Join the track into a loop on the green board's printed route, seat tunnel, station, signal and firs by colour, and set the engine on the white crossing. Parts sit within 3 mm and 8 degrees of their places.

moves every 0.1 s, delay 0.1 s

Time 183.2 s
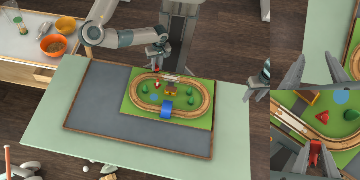C557 R533779472500600500409500458025e458685446 L640760409500600500400500492052e703649447

R552499484500443500500
R551501485500444499500
R545505487500450499500
R537510489500459499500
R525511493500472500500
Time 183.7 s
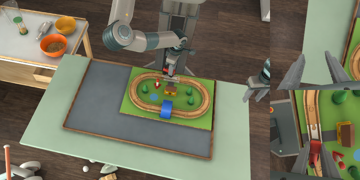C557 R554780466500600500463500407025e486674434 L640760409500600500400500492052e703649446

R515509496500483500500
R506505499
hold
hold
hold
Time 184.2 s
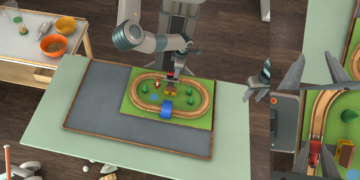C557 R558783465500600500477500403025e491673433 L640760409500600500400500492052e703649446

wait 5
R497500501
R497501502499499499500
R497503502
R498504502
R499504501
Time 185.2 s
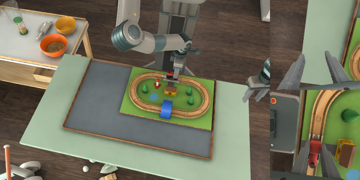C557 R557784465501600499478500402025e490674433 L640760409500600500400500492052e703649446

R499502501
hold
hold
hold
R499500501500501500513
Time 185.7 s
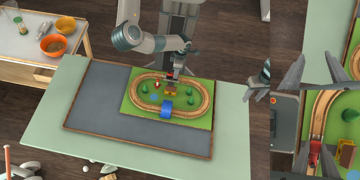C557 R557785465501600499478500402025e490674433 L640760409500600500400500492052e703649446

hold
R500500501
hold
hold
R499496501
R499492501
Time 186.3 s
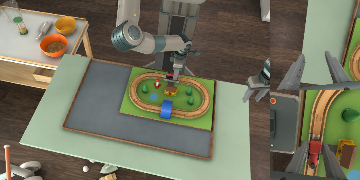C557 R557785465501600500477500403038e491675434 L640760409500600500400500492052e703649446

R499479501
R500465502
R500448501
R499438502500500500540
R499438501500500501540
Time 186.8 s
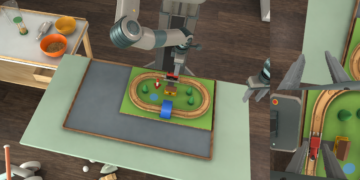C557 R557770465501600499477499403050e489663431 L640760409500600500400500492052e703649446

R499445502501500501540
R499461502501500501540
R499475502501500500538
R499488502
hold
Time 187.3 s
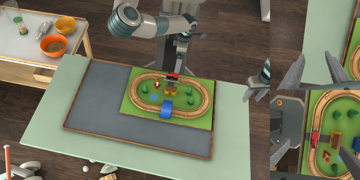C557 R557754465500600500477500403128e489651429 L640760409500600500400500492052e703649446

hold
hold
hold
hold
hold
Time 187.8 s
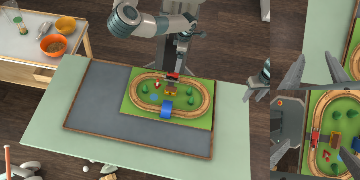C557 R557753465500600500477500403128e489651429 L640760409500600500400500492052e703649446

hold
hold
hold
hold
hold
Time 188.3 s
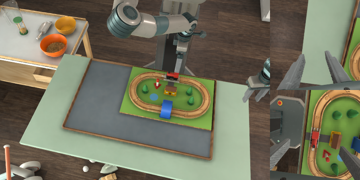C557 R557753465500600500477500403128e489651429 L640760409500600500400500492052e703649446

done
